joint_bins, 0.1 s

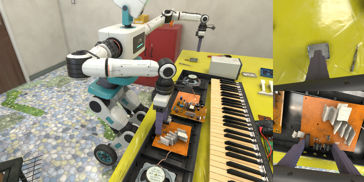R joints 126 77 -125 104 -83 88 25, 408 -434 39, 1 0 -100, -1 -100 0, 76. L joints -49 124 33 56 120 -86 -12, 491 570 102, 0 0 -100, 0 -100 0, 0. Torso joints 192. Base. Camera 506 -974 516, -32 81 -50, 93 36 0

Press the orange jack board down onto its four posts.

128 128 128 128 128 128 129 142 128 128 128 128 128 128 128 0 128 128 128 128
